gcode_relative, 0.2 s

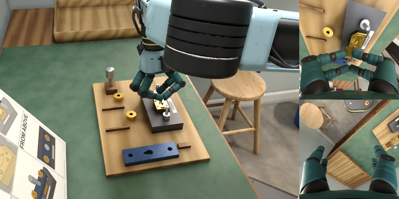R 499 -147 1115, 0 0 -100, 0 100 0, 112, tips 19 -66 131, 19 66 131, -19 66 131, -19 -66 131. L 403 233 884, -21 15 -97, -58 -82 0, 9, tips 19 12 109, 19 -13 109, -19 -7 108, -19 7 108. Camera 179 743 1334, 34 -70 -63, -88 -47 4

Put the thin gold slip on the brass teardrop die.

T1 G91 G1 X0.0 Y-0.4 Z0.0
T2 G91 G1 X-2.4 Y-6.7 Z-12.1 A0.1 B-0.1 C-6.1 S0.0
T2 M100 (thumb) 0.0 -1.0 -0.1
